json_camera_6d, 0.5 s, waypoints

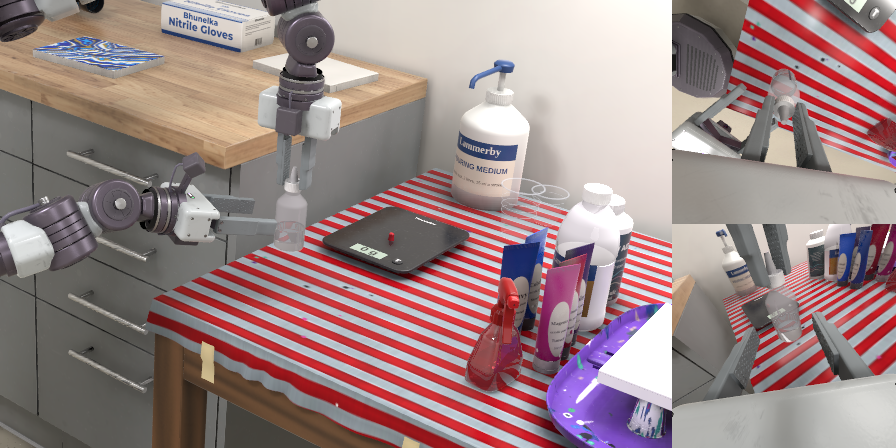R -111 -11 1604, 86 5 51, 45 39 -80, 70. L -62 -54 1610, -9 92 39, 92 23 -33, 24. Camera 1507, 9 -91 -40
{"right": {"position": [-0.111, -0.011, 1.604], "rotation": [0.240, -0.919, -0.311, 0.448, 0.389, -0.805], "gripper": 0.070}, "left": {"position": [-0.062, -0.054, 1.610], "rotation": [0.388, -0.331, 0.860, 0.917, 0.228, -0.327], "gripper": 0.024}}

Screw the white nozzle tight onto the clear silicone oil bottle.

{"right": {"position": [-0.063, -0.006, 1.632], "rotation": [0.240, -0.920, -0.311, 0.448, 0.389, -0.805], "gripper": 0.058}, "left": {"position": [-0.062, -0.054, 1.610], "rotation": [0.389, -0.331, 0.860, 0.917, 0.229, -0.327], "gripper": 0.000}}
